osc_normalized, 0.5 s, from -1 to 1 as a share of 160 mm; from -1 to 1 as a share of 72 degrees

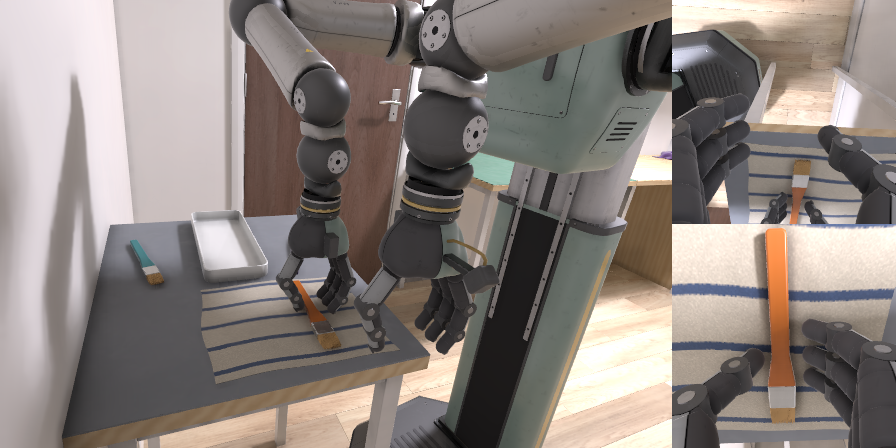R 411 -69 26, -1 1 -100, -99 13 1, 31, tips 0 -25 145, 23 23 147, 0 23 147, -23 23 147. L 413 142 102, 0 0 -100, 98 -19 0, 56, tips 0 38 145, 23 -36 147, 0 -36 147, -23 -36 147. Base. Camera 712 416 380, -52 -77 -36, -84 53 9

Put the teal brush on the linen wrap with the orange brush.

[0.237, -0.302, 0.273, 0.000, -0.002, 0.041, 0.36, 0.000, -0.034, 0.001, 0.000, 0.037, -0.006, 0.000, 0.037, 0.000, 0.000, 0.037, 0.000, 0.000, 0.002, 0.000, 0.000, 0.000, 0.000, 0.11, 0.000, 0.000, 0.000, 0.000, 0.000, 0.000, 0.000, 0.000, 0.000, 0.000, 0.000, 0.000, 0.000, 0.000, 0.000]
